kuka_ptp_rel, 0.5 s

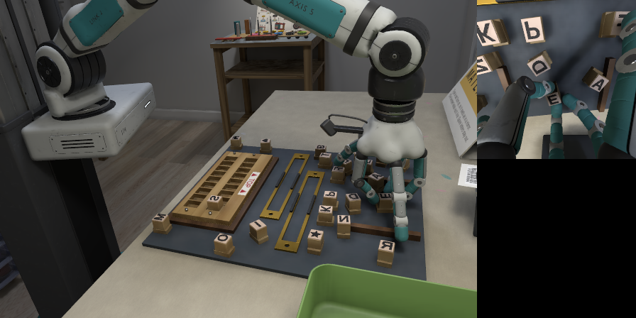R joints 23 53 64 4 65 -40, 693 -248 36, 1 7 -100, 96 27 2, 21, tips 0 -18 147, 109 -35 132, 10 14 146, -11 16 147, -110 -36 131. Torso joints 534. Base. Camera 523 -822 408, -12 89 -45, 99 8 -10

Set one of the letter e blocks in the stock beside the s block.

PTP_REL {A1 -0.01, A2 -0.72, A3 -0.10, A4 -0.03, A5 0.82, A6 0.08}
GRIP(18.2)
SET_index({index_x 0.7, index_y -0.8, index_z -1.1})
SET_little({little_x 1.2, little_y 0.7, little_z 0.9})
